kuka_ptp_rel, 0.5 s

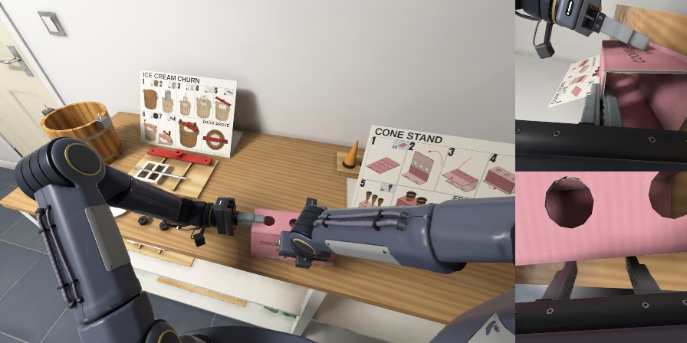R joints -44 24 -9 127 -37 35 64, 346 -53 847, 24 1 -97, 1 -100 0, 60. L joints 24 44 9 113 64 72 -61, 405 59 896, 2 -100 1, -8 -1 -100, 2. Torso joints 421. Base. Head 9 45. Camera 53 13 1437, 70 11 -70, 15 -99 0

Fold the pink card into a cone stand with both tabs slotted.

R: PTP_REL {A1 -0.15, A2 0.30, A3 -0.56, A4 -0.15, A5 -0.84, A6 -0.61, A7 0.64}
L: PTP_REL {A1 0.04, A2 0.03, A3 -0.03, A4 0.02, A5 -0.03, A6 0.02, A7 -0.06}
L: GRIP(0.5)
